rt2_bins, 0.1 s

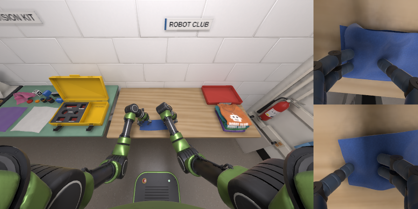R 538 -113 33, -1 0 -100, -4 100 0, 36, tips 0 -27 145, 12 26 146, -12 26 147. L 533 106 32, 0 0 -100, 4 -100 0, 36, tips 0 27 145, 12 -26 146, -12 -26 146. Base. Head 0 52. Camera 109 1 856, 61 0 -79, 0 -100 0

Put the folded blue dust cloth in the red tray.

0 128 129 126 128 128 128 182 128 128 128 128 128 128 128 128 128 128 128 126 128 128 128 182 128 128 128 128 128 128 128 128 128 128 128 128 128 128
